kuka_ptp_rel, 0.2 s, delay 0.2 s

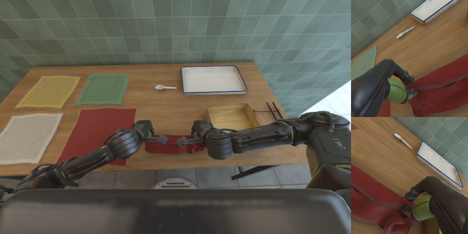R joints 60 41 -99 139 14 -92 100, 330 -88 44, 3 8 -100, 100 3 3, 6, tips 16 32 125, 24 53 126, 8 54 126, -10 43 56, -22 42 51. L joints 17 38 -55 140 3 -95 68, 332 110 42, 3 -9 -100, -100 -3 -3, 4, tips 15 -33 125, 26 -53 127, 7 -51 125, -10 -43 56, -22 -42 51. Torso joints 441. Base. Head 0 57. Camera 91 0 577, 54 0 -84, 0 -100 0

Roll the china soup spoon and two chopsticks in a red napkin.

R: GRIP(0.0)
R: SET_thumb({thumb_x 0.0, thumb_y -0.3, thumb_z 0.5})
L: GRIP(0.0)
L: SET_thumb({thumb_x 0.5, thumb_y -5.2, thumb_z -2.8})
L: SET_index({index_x -0.7, index_y 2.7, index_z -1.2})
L: SET_middle({middle_x -0.3, middle_y 2.5, middle_z -1.1})
